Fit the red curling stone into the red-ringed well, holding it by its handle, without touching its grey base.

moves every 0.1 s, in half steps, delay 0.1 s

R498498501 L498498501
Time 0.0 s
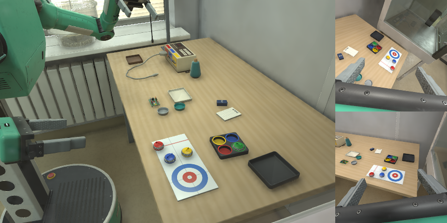C534 R448580351577535553562481424110e341628334 L475559489548546425427474437110e409597586

R498494501 L498494501
R498482500e500484500 L498482501e500484500
R498468500e500468502 L498468500e500468500
R496454501e500456500 L498454500e500458500
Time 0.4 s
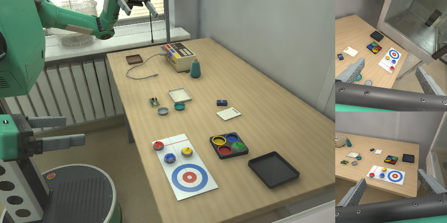C534 R448578351577535553562481424110e341626333 L475556489548546425427474437110e409595586

R496446501e504452493 L496446501e504452499
R498446500e504452491 L498446501e504452499
R500450500e503454495 L498450501e502454499
R498454501e502456499 L498454500e500456500
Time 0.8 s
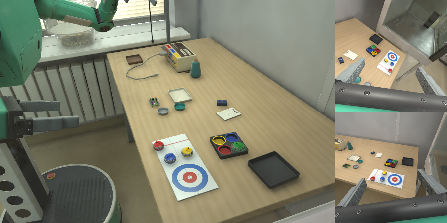C534 R448567351577535553562481424110e342616332 L475546489548546425427474437110e410585586

R498454501e500458500 L498454500e500458500
R498458501e500458502 L498458501e498460500
R498456501e500456500 L498456501e498458500
R498458501e500458502 L496458501e498460501
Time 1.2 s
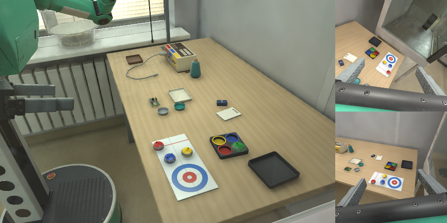C534 R448558351577535553562481424110e342607332 L475536489548546425427474437110e410576586

R498468500e496464509 L496470501e494466501
Re496480509 L498486501
hold
hold
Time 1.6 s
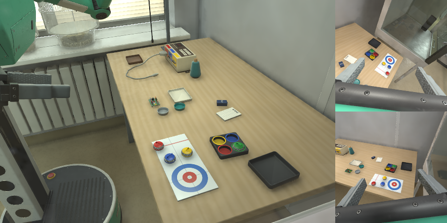C534 R448553351577535553562481424110e341600334 L475531489548546425427474437110e409569586

R498496501 L498496500
hold
R498498501
R504506511
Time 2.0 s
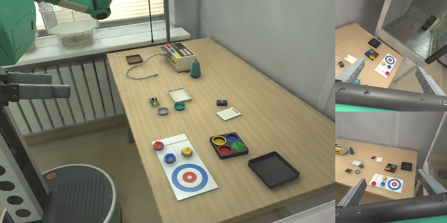C534 R448553351577535553562481424110e341600334 L475531489548546425427474437110e409569586

R512516521
R522532538
R530546550
R537558562
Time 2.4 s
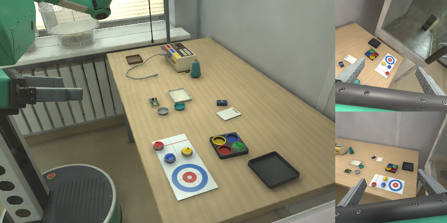C534 R452558356577535553562481424110e341602336 L475531489548546425427474437110e409569586

R540566567500500500497
R539572571498498501500
R537576570494498507488
R535580570491498514500
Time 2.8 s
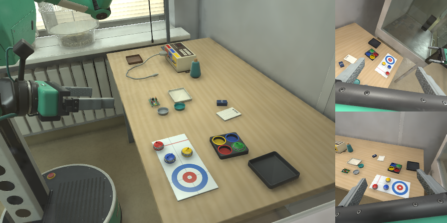C534 R461573370576537554563481424097e342607343 L475531489548546425427474437110e409569586

R534582567489496520482
R532584565486494524500
R530586564484494525481
R528588566484494525500
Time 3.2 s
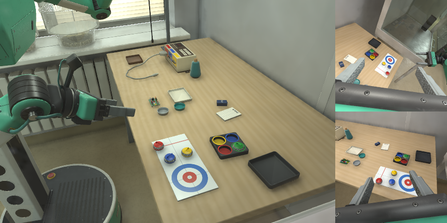C534 R469591385568552552567484428066e350610343 L475531489548546425427474437110e409569586

R524586565484494525485
R522588563484492527500
R521592560481492528492
R520592556482494527500
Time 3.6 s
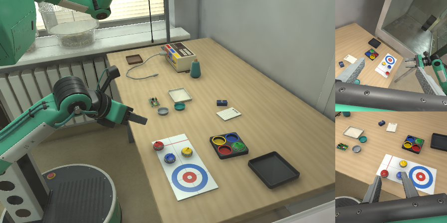C534 R475611398554570548573489433034e364613345 L475531489548546425427474437110e409569586

R516594553484494527500
R512588546486494525500e558512526
R509584539486494524500e550510522
R506570528488494518500
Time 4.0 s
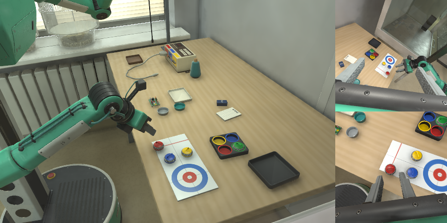C534 R479631409537584540577496437034e377616351 L475531489548546425427474437110e409569586

R502556519491496512500
R499538512494498507500
R499524506497498503500
R500510502
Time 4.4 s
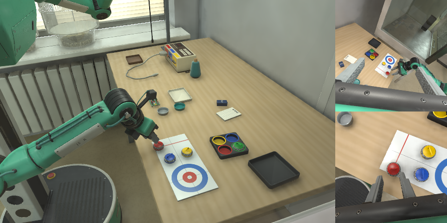C534 R479642412529589536579499439034e382618355 L475531489548546425427474437110e409569586

R498502500
hold
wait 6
R508500508500502500500
R521504515
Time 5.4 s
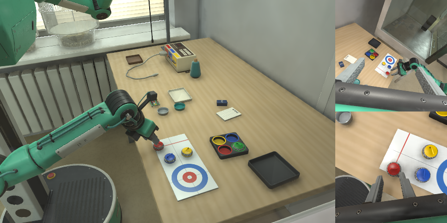C534 R479643412528589536579500439034e382618355 L475531489548546425427474437110e409569586

R525510518500502500500
R521514517500502500500
R510516510
R503514503 L496498499
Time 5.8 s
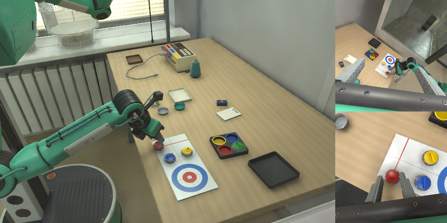C534 R484645416528589536578500438034e386619359 L475531489548546425427474437110e409569586

R500512500
R500508502
hold
R498500500
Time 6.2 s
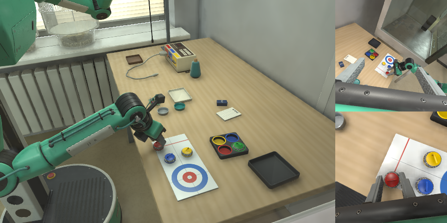C534 R485648416529589536578500438034e386619360 L475531489548546425427474437110e409569586

R499500498500500500466
hold
R498498500
hold
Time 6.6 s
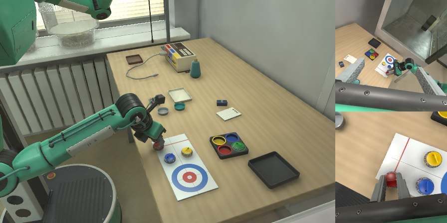C534 R485649416528589536578500438021e386619360 L475531489548546425427474437110e409569586

hold
hold
R500484500e510498494
R500470498500502500500e514496493
R507452497500504500500e519500508
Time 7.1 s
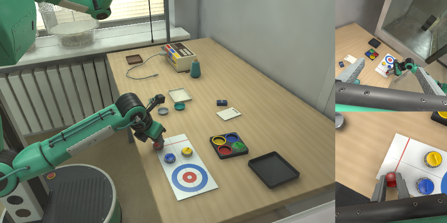C534 R485647417529589536578500438020e386619360 L475531489548546425427474437110e409569586

R520444494500506500500e522508538
R552452489500508500500e548504542
R582468484500508500500
R601486478500510500500
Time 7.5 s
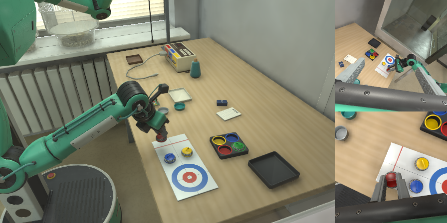C534 R490638415530589535576500434020e392620364 L474531489548546425427474437110e409569586

R608494476499510498500
R608496476499510498500
R608496476499512498500e586470518
R601500478500510498500e580466516
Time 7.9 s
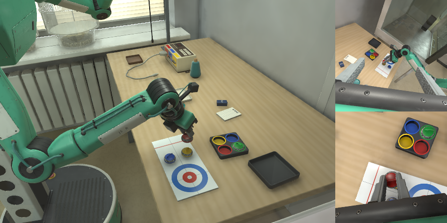C534 R513636410532589532571500429020e410616369 L475531489548546425427474437110e409569586

R593502480500510500500e572466517
R573510484498508500500
R552518487499506498500
R533518491500504498500
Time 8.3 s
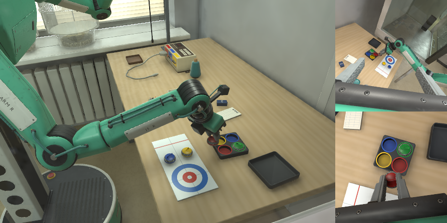C534 R532637406534589530566500425020e425609372 L475531489548546425427474437110e409569586

R516514493
R507506497
hold
hold
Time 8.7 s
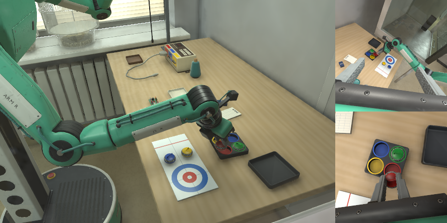C534 R538640405535589530564500424020e428608374 L475531489548546425427474437110e409569586

hold
R507502506
R517506514
R519512515
